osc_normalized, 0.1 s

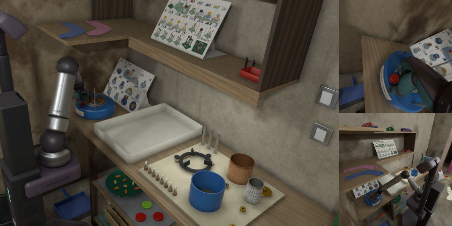R 426 492 87, -1 0 -100, 64 77 0, 26, tips 15 18 124, 15 75 126, 6 43 73, -10 40 64, -22 39 57. Base. Camera -363 -1188 1008, 61 64 -46, 75 -65 9

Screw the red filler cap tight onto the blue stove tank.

[0.002, -0.001, 0.002, 0.000, -0.007, 0.059, 0.46, 0.000, 0.000, 0.000, 0.000, 0.000, 0.000, 0.000, 0.000, 0.000, 0.000, 0.000, 0.000, 0.000, -0.001, 0.006, 0.000, 0.000, 0.000]
